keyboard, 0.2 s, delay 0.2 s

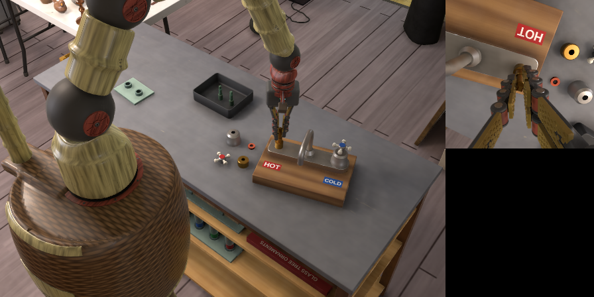R 135 1048 1077, 0 100 0, -100 0 5, 9. Base. Camera 1178, -3 72 69, 100 4 0

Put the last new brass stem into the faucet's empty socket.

> f5 x9
